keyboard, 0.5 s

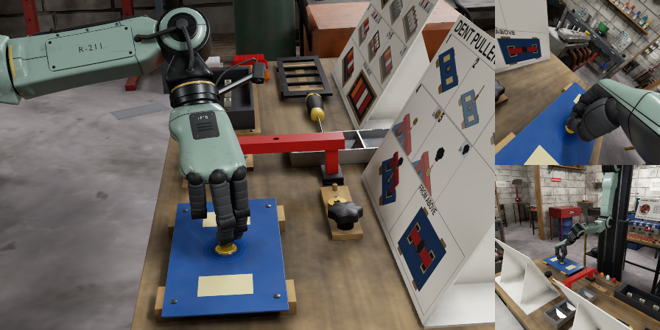R -52 478 907, 1 100 -1, 20 -1 -98, 0, tips 32 48 146, 30 63 148, 10 69 150, -14 52 67. Camera 534, -2 39 92, 100 5 0

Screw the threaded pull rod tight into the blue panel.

> w1 e1 z6 thumb -2 -20 7 index 2 9 2 middle 1 19 8
